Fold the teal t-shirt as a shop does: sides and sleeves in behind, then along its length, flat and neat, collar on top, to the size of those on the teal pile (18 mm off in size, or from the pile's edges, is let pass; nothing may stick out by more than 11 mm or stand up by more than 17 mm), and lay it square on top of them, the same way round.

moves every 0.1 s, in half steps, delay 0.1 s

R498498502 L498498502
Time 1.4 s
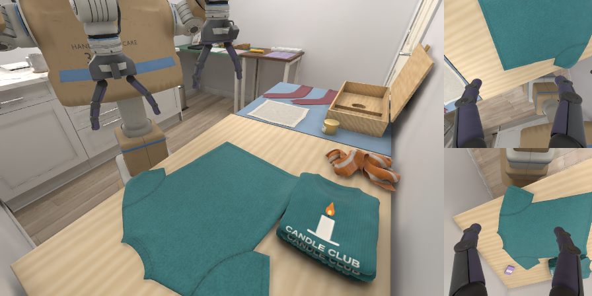C534 R442555369500600500585500553126t500426646i500574647e390470357 L499542401500600500415500447126t500575646i500426647e518460452

B500500505
R496498502 B501501517
B502502534
B504503550
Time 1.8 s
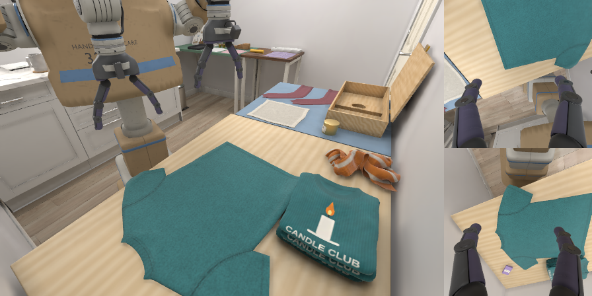C534 R446555370500600500582500557126t500426646i500574647e395470356 L501542406500600500418500443126t500575646i500426647e518460457

B504503561
B505504568
L496496502 B505504571
B505504569
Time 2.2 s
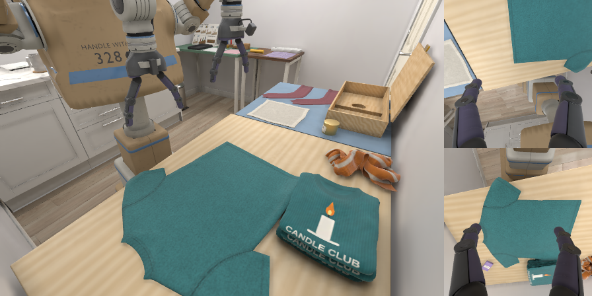C534 R462555378500600500570500571126t500426646i500574647e415470355 L510542423500600500430500429126t500575646i500426647e517460477

B504503563
B503503551
B502502534
B501501519
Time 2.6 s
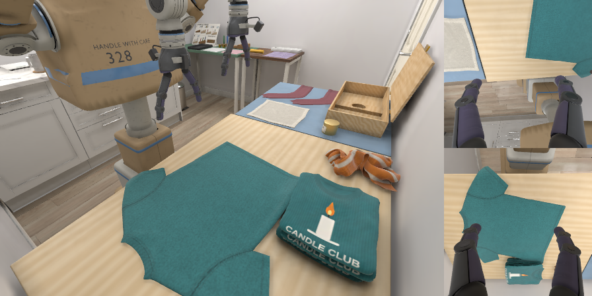C534 R474555387500600500558500581126t500426646i500574647e431470356 L515542439500600500441500419126t500575646i500426647e513460493

hold
hold
hold
hold
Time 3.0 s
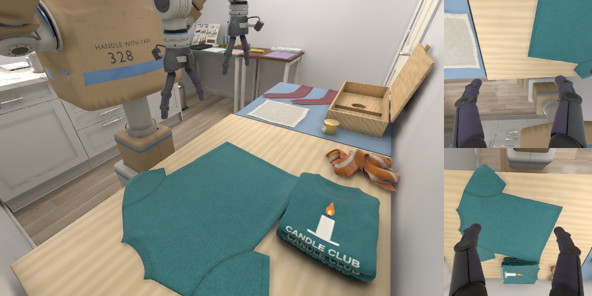C534 R475555387500600500558500582126t500426646i500574647e432470357 L515542439500600500442500418126t500575646i500426647e513460494

R496500500t500502500i500498500 L496500500t500498500i500502500
R492504500t500512500i500488500 L494506498t500488500i500512500
R486510497500502500500 L492512496500502500500t500488500i500512500
R482514497t500510499i500490499 L492518494t500490500i500511500
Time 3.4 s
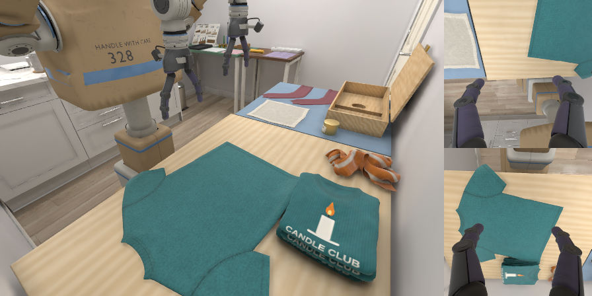C534 R474557387500600500558500581111t500436646i500564647e432471356 L514544439500600500442500419112t500564646i500436647e513461493

R478518495500502500500t500507499i500490499 L490524491500502500500t500493500i500511500
R476524497500502500500t500506500i500489500 L489532489500502500500t500495500i500511500
R472528494500504500500t500505500i500488500 L487538489500504500500t500495500i500511500
R468532494t500506500i500488500 L487540487t500494500i500511500
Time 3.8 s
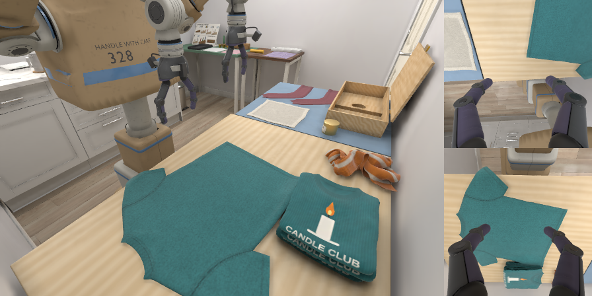C534 R469562386500600500560500580091t500444646i500551647e431474352 L513551437499600500440500420091t500556646i500449647e515465489

R464536494500504500500t500507500i500488500 L485544485500504498500t500493500i500511500
R462538494500504500500t500508500i500488500 L483548485500504498500t500492500i500511500
R462540492500504500500t500508500i500488500 L483552485498504500500t500492500i500511500
R460540494500504500500t500508500i500495500 L483554483498504500500t500492500i500511500
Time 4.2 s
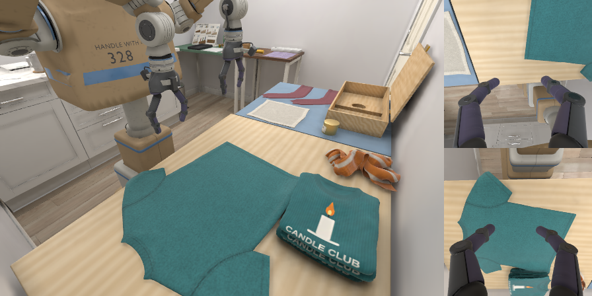C534 R462570384500600500562500579067t500453646i500537647e431479347 L510562434500600500438500421069t500547647i500462647e518470483

R460542494500504500500t500508500i500495500 L483554483500504500500t500492500i500505500
R458544491500506500500t500510500i500496500 L483556483500506500500t500493500i500504500
R458546491t500501500i500498500e497528480 L483558483t500489500
R458544493500504500500t500507499i500487497 L483558483498504500500t500494499i500512497
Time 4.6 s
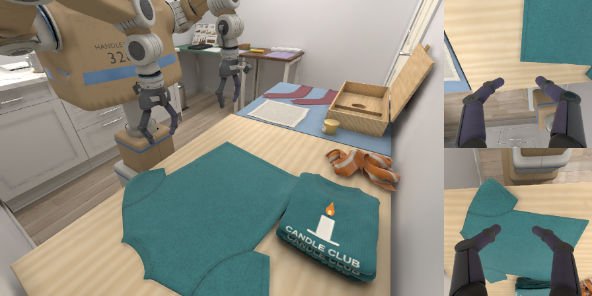C534 R454580383500600500564500576052t500463646i500532647e430485342 L507574430500600501436500423052t500537647i500468647e519478476

R458544493500504500500t500505500i500499500 L483556485498506500500t500496500i500501500
R460542494500506500500 L485554485t500498500e498534466
R462540494t500504500i500497500 L485552485500504500500t500498500
R462540494500504500500t500502500i500502500 L485552485500504498500i500498500
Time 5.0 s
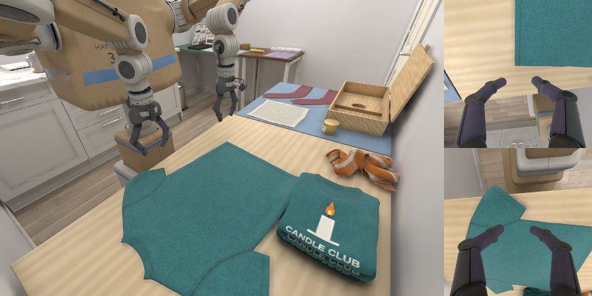C534 R446589381500600500567500574044t500468646i500529646e430492339 L504586426499600501433500426045t500532646i500470647e519485469

R466538494500504500500t500501500 L485548485498504498500
R470532496500504500500 L487542487498504500500
R472528496 L489538489
R474526496500502500500 L490534491500502500500
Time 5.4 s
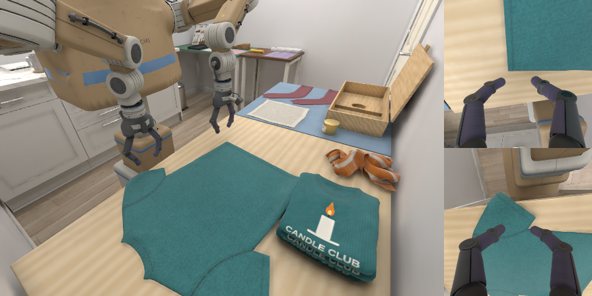C534 R440597380500600500569500573044t500469646i500530646e429498337 L501596423500600500431500427045t500531646i500470647e518493463

R478522497500502500500 L490528493500504500500
R482516499 L492522494
R486510499498502500500 L494514498
R492506500 L496508500
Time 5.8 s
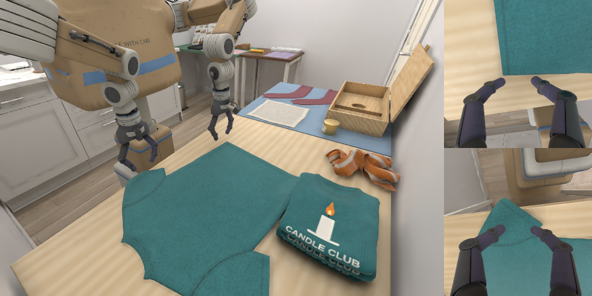C534 R436601379500600500570500572044t500469646i500530646e429502335 L500601422500600501430500429045t500531646i500470647e517497460

R496502502
hold
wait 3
R498496504 L498496502
L498494504
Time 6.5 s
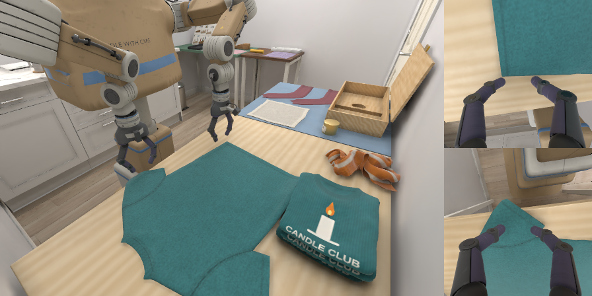C534 R436602379500600500570500571044t500469646i500530646e429503336 L500602421500600500430500429045t500531646i500470647e517497460

hold
R500496502
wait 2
R498498502 L498500502
R498500502 L498502502
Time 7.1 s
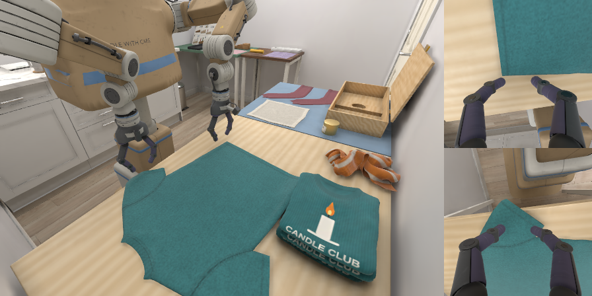C534 R436602379500600500570500571044t500469646i500530646e429503336 L500602422500600500430500429045t500531646i500470647e517497460

R498504502 L498504502
R498508502 L498506500
R498510502 L500508500
R500510502 L500510502
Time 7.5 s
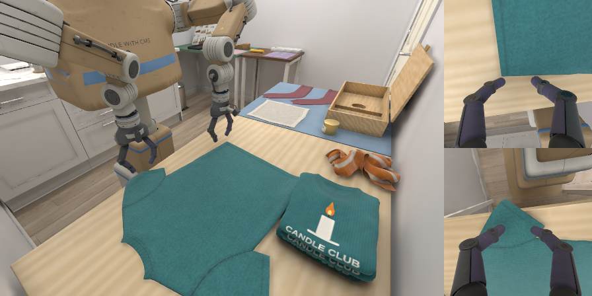C534 R436603379500600500570500571044t500469646i500530646e429505336 L500603422500600500430500429045t500531646i500470647e517499460

R500508502 L498510502
R498508502 L498510502
R498510502 L498508502
R498510502 L498508502
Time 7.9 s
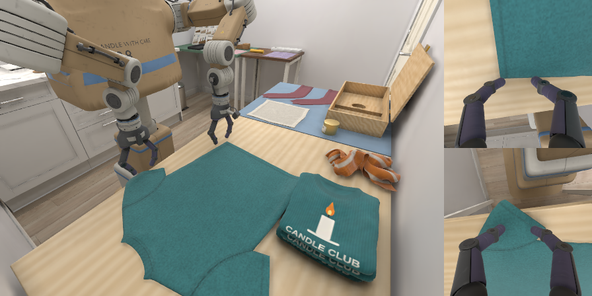C534 R436606379500600500570500571044t500469646i500530646e429507336 L500606422500600500430500429045t500531646i500470647e517501459

R500508500e500504500 L498510502
R500508500500500498500e498504498 L498510502
R500508502e498506496 L498510502498502500500
R498510502 L500508500
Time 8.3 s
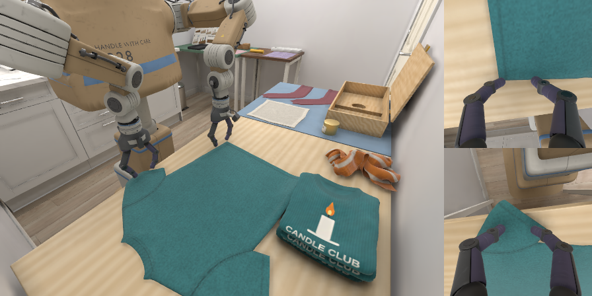C534 R436608379500600500570500571044t500469646i500530646e430508336 L500608422500600500430500429045t500531646i500470647e517502459

R498510502 L500508502
R498510502 L498510502
R500508502 L498510502
R500508502 L498510500
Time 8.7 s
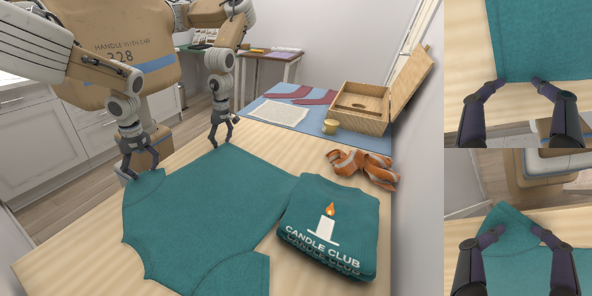C534 R436611379500600500570500571044t500469646i500530646e430510336 L500611421500600500429500429045t500531646i500470647e517504459

R498508502 L498508500
R498510502 L498508502
R498494502 L500498502
L500496502
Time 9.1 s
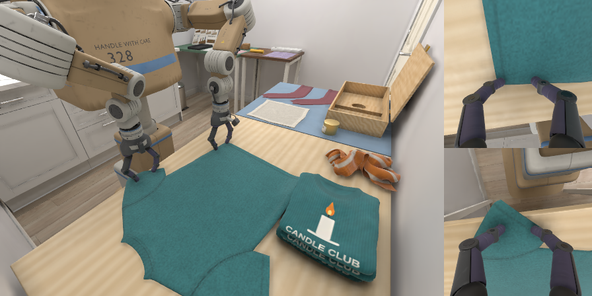C534 R436612379501600500570500571044t500469646i500530646e430511336 L500612421500600500429500429046t500531646i500469646e517505458

Ri500500501
hold
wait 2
R500498502 Li500500501
R500500502 L498500502
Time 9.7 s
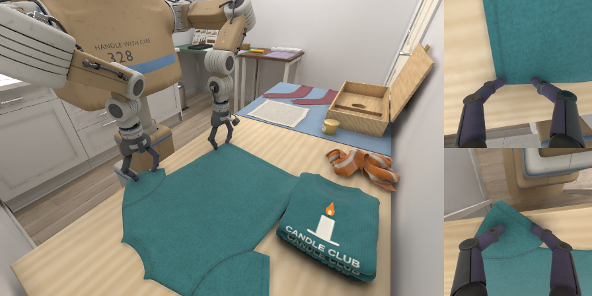C534 R436612379500600500570500571044t500469646i500530647e430511336 L500612421500600500429500429045t500531646i500469647e517505458

R498502502 L498502502
R498502502
R498504502
Ri500501500
R498502502t500503500i500496500 Lt500497499i500505499
Rt500510498i500486497 L498502500t500490498i500514497
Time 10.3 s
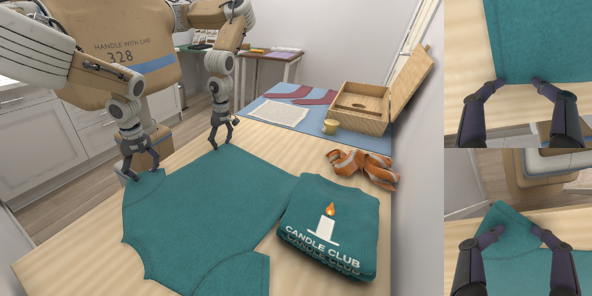C534 R436612379501600500570500571044t500469646i500530646e430512336 L500612421500600500429500429044t500531646i500470647e517505458

Rt500518495i500473492 L496502500t500482495i500526492
R498500500t500526491i500464484 L494500498t500475491i500536484
Rt500520493i500473488 L494500498t500479492i500528487
R498500502t500509498i500490497 Lt500490498i500512497
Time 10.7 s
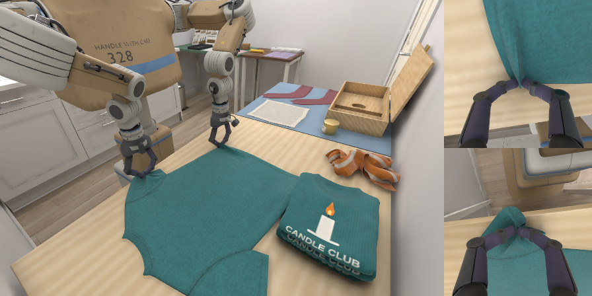C534 R436612379500600500570500571000t500489641i500505639e430512336 L499612421500600500429500429002t500512641i500494639e516506458

Rt500507499i500492499 L496500500t500493499i500509498
R500502502t500500501i500501502 L496502500t500499501i500500501
R500502502t500495503i500510505 L496504498t500505503i500491504
R498504502t500492504i500514506 L496504498t500508503i500488505
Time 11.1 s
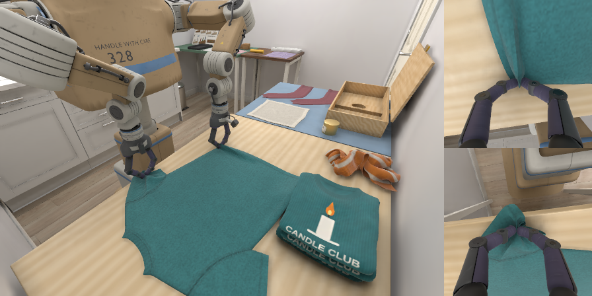C534 R436613379500600500570500571002t500488642i500507642e430512336 L499613420500600500429500429004t500511642i500491642e516506457

R498504502502500500500t500493504 L494504498t500507504i500490505
R498504500t500493504i500510504 L494504500t500507504i500491504
R498504500t500497502i500502502 L494504500t500503502i500498502
R498502500t500505499i500489497 L494504500t500492497i500514495
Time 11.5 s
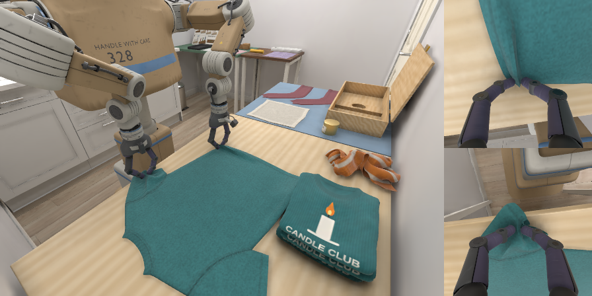C534 R436612379500600500570499571009t500487644i500513645e429512336 L498612420500600499430499429010t500514644i500487645e516506457

Rt500514494i500477489 L494504498t500483492i500527486
R498502502t500522488i500467480 L494502498t500478489i500532481
Rt500520489i500470481 L494500500
L494502500
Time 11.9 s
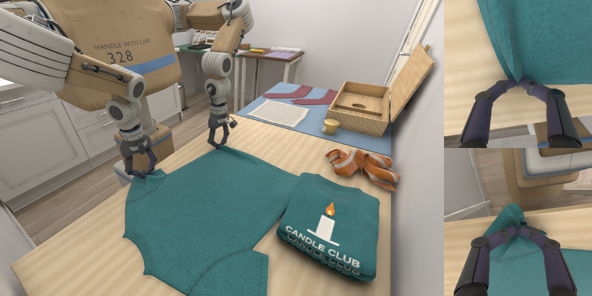C534 R436613379500600500570500571000t500491643i500507643e429512336 L497613419500600500429500429000t500509643i500492643e515506456

L494502500t500481490i500531481
R498502502t500520489 L494502500
L494502500
hold
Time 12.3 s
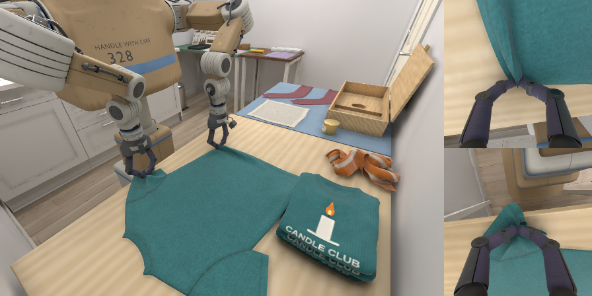C534 R436613379500600500570500571000t500491643i500507643e429512336 L497613418500600500429500429000t500509643i500492643e515506455

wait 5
L498504502
hold
hold
R498494502 L498498502
R498486502498502500500 L498492502502498500500
R500478502 L498486502t500480489
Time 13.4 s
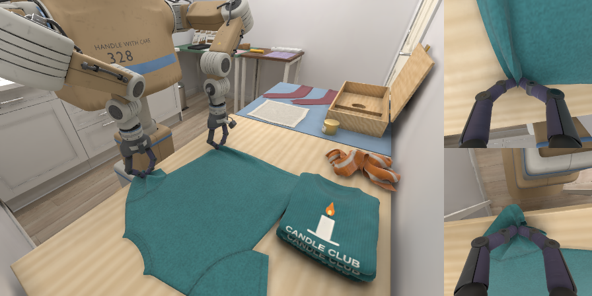C534 R436612379500600500570500571000t500491643i500507643e429511336 L497612418500600500430500429000t500509643i500492644e514506455

R502470500500500500500 L498482500i500531480
R504464498 L500480500
R508460492 L504478498
R513456489 L506474494
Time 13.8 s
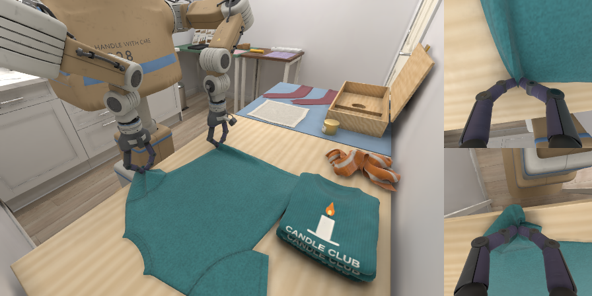C534 R437605378500600500570500571000t500491643i500507643e428506335 L497609418500600500430500429000t500509643i500492644e515503456

R517452483 L508472492
R523452477 L513472489
R530452472 L515474487
R534456468 L517476483
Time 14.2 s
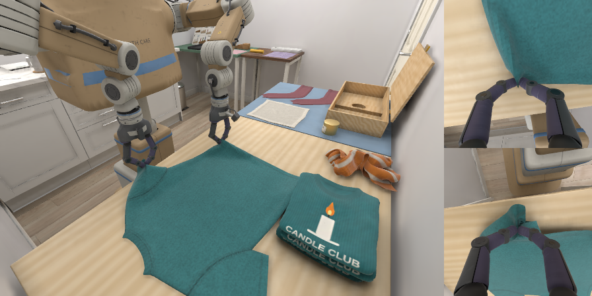C534 R442595373500600500570500571000t500491643i500507643e424497332 L500603415500600500430500429000t500509643i500492644e514500456

R536460464 L519478481
R540466460e482472493 L519480481
R540472460e488476497 L519484481
R540478462 L519486481
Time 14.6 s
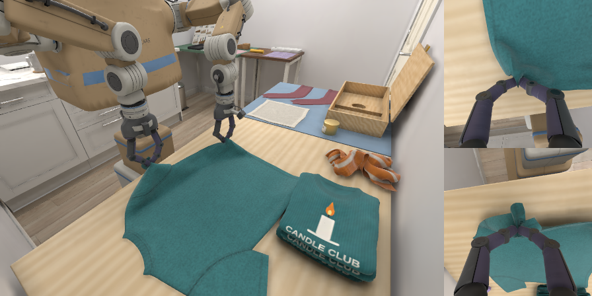C534 R451588365500600500570500571000t500491643i500507643e420491330 L504600411500600501430500429000t500509643i500492644e513498455

R536484464 L519488483498500498500
R532488468 L517492485
R528492476 L513494489
R519494483 L510496493
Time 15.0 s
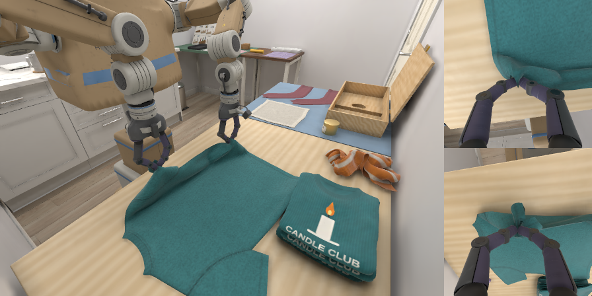C534 R458586358500600501570500571000t500491643i500507643e420490330 L508598407500600500430500429000t500509643i500492644e512497453

R511496489 L506496496
L502498500
hold
hold
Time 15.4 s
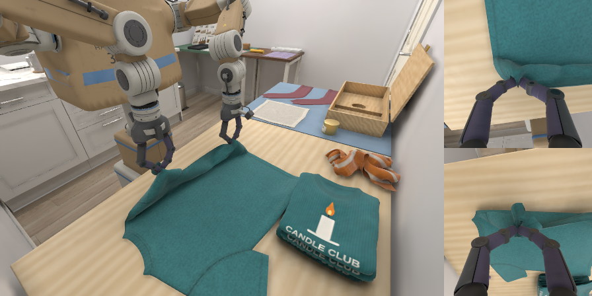C534 R459586356500600500570500571000t500491643i500507643e420490330 L509598406501600500430500429000t500509643i500492644e511498453

hold
R500498502
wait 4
R502498500 L500498502
R506498496 L502498498
R513498489 L506498494
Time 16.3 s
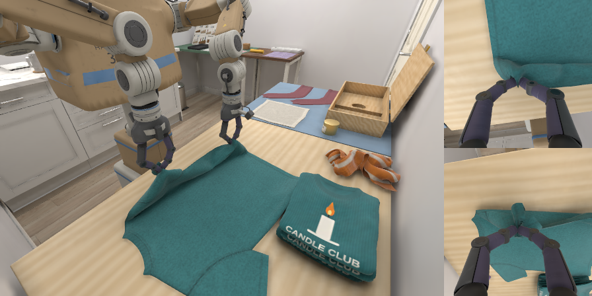C534 R460586356500600500570500571000t500491643i500507643e420490330 L509598406501600500430500429000t500509643i500492644e511498452

R517500483 L510498493
R523502477 L513500491
R528506476 L515502489
R532512472 L519504485
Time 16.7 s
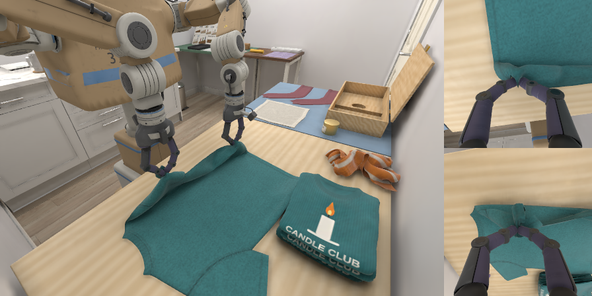C534 R464587351500600500570500571000t500491643i500507643e421491331 L512599404500600500430500429000t500509643i500492644e510499451

R532516470 L519506485
R532522470 L517510485
R530526472 L517512487500500500500e487536483
R528532474 L515514487
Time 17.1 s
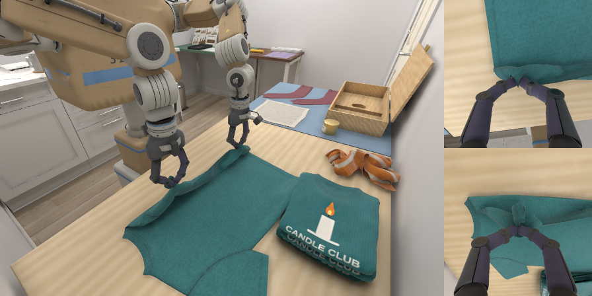C534 R471591345500600501570500571000t500491643i500507643e425496333 L516601400500600500430500429000t500509643i500492644e507503448

R525536477 L513516491
R521534483 L510514493
R517532485 L508514494
R513528491 L506512496e483536489
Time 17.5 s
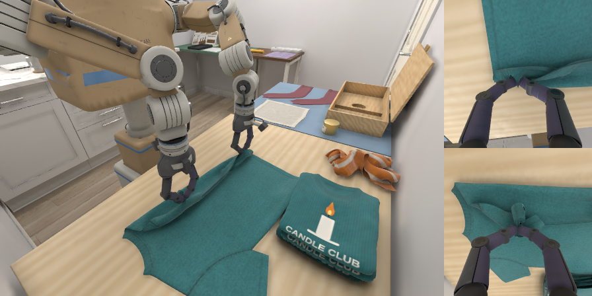C534 R476599340500600501570500571000t500491643i500507643e429502336 L519604397500600500430500429000t500509643i500492644e504509445

R508526492 L504510498e485536489
R504518496 L502508502500500500500e487524491
R502512500 L500504502
L498500504
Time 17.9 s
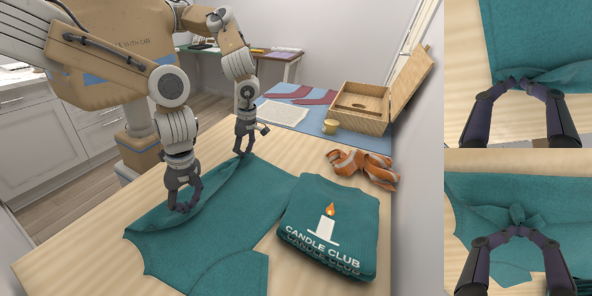C534 R478605338500600500570500571000t500491643i500507643e431506338 L520607396500600500430500429000t500509643i500492644e502513444

R498498502498500500500
hold
hold
hold
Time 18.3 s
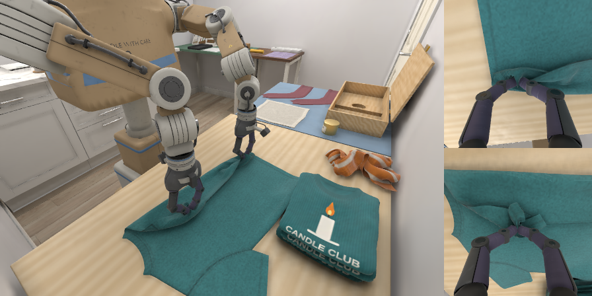C534 R479605338500600500570500571000t500491643i500507643e431506338 L520607396500600500430500429000t500509643i500492644e502513443

hold
hold
L498496508
R496496504
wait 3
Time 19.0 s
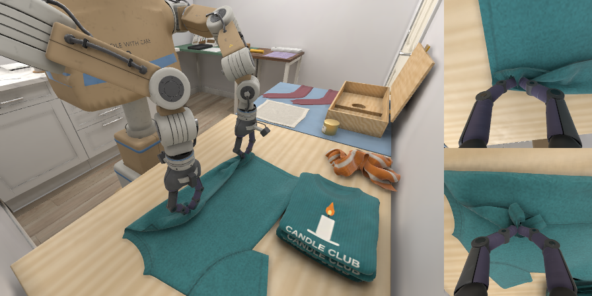C534 R478605338500600500570500571000t500491643i500507643e431506338 L520607396500600500430500429000t500509643i500492644e503513444

R498494502
R498488502 L496494506
R496480504 L496490506
R494474508 L496486508
R489468513 L493484510
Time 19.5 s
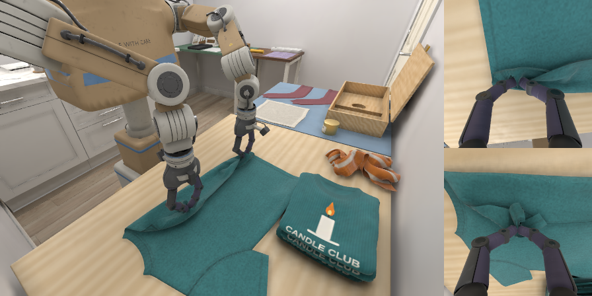C534 R478602338500600500570500571000t500491643i500507643e430504337 L519606397500600500430500429000t500509643i500492644e504512444

R485466517 L491482513
R477462523 L487482519
R470462530 L483480521
R462464538 L479480523
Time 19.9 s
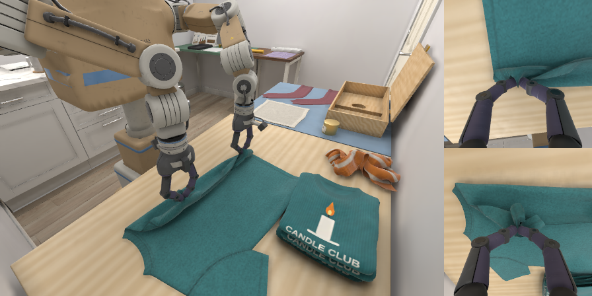C534 R474595342500600499570500571000t500491643i500507643e426498334 L517603399500600500430500429000t500509643i500492644e508508448

R457466544 L476482527
R455470545 L476484529500500502500
R455474547 L474486529
R457480544 L476490525
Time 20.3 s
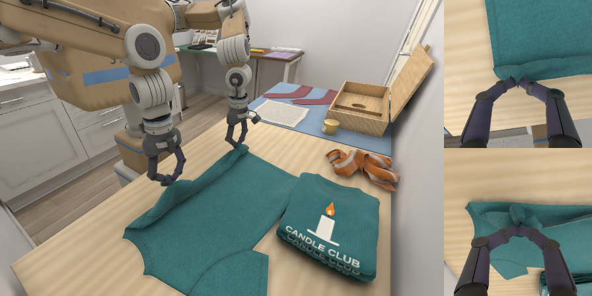C534 R465589351501600499570500571000t500491643i500507643e422494331 L512600404500600500430500429000t500509643i500492644e512505453

R462484540 L479492523
R472488528 L485494519
R483492519 L489494513
R491494510502500500500
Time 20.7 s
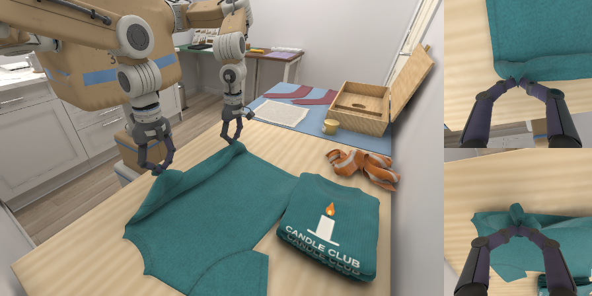C534 R459587357500600499570500571000t500491643i500507643e420493330 L509599408500600500430500429000t500509643i500492644e514503455

hold
R498498502
hold
hold
hold
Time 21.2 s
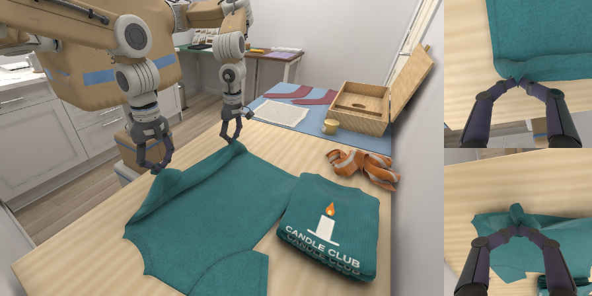C534 R458587357500600500570500571000t500491643i500507643e419493329 L509599407499600500430500429000t500509643i500492644e514503455

hold
L498498502
hold
L500498502
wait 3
R502496500 L500498500
R506498496 L502498498
R513500489 L506498496
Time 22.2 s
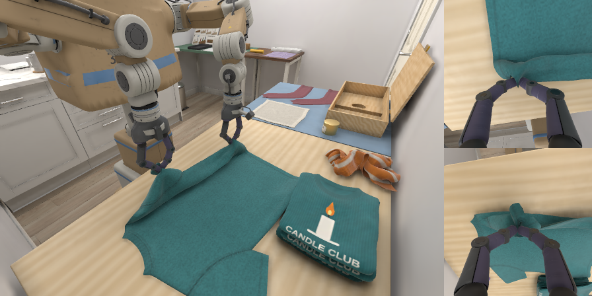C534 R459587357500600500570500571000t500491643i500507643e420493329 L509599407499600500430500429000t500509643i500492644e514504455

R519504483 L510500495
R523510479 L513502491
R525516477 L513506491
R528524476 L513510491500502498500
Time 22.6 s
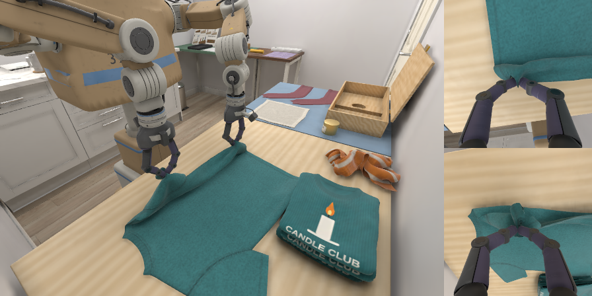C534 R464590352500600500570500571000t500491643i500507643e421495330 L512600405499600500430500429000t500509643i500492644e513505453

R525532477 L513512491
R521538479 L511514491498500498500
R519540483 L510516495
R515538487498500500500 L508518496
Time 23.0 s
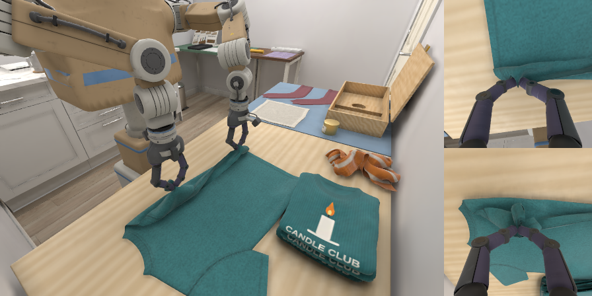C534 R469598347500600501570500571000t500491643i500507643e425501332 L515604403500600500430500429000t500509643i500492644e511507451

R510532493 L504514498
R506524496 L502510500
R502516498 L502506502
R500508500 L500502502
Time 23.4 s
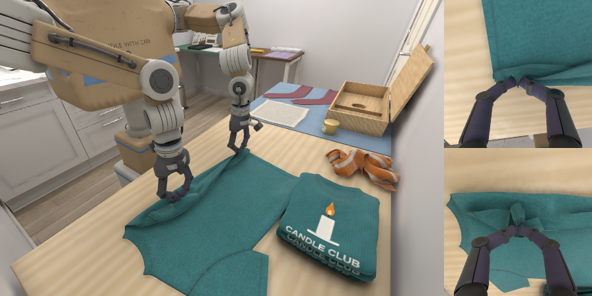C534 R471604346500600500570500571000t500491643i500507643e427505333 L516606402500600500430500429000t500509643i500492644e510510450

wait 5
Rt500519490i500471482 Lt500481490i500530481
Rt500509495i500483490 Lt500491495i500518490
Rt500491501i500507500 Lt500509501i500494500
Rt500480503i500522503 Lt500521503i500479503
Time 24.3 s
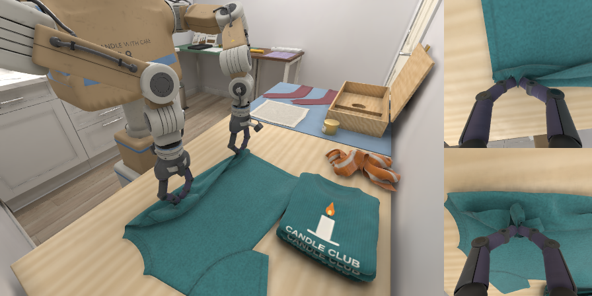C534 R471604346500600500570500571000t500490643i500507643e427506333 L516607402500600500430500429002t500510643i500492644e510510450

Rt500478503i500526504 Lt500522503i500475503
Rt500486502i500519503 Lt500514502i500481503
Ri500508501 Lt500504500i500492500
Rt500499500i500502500 Li500499500
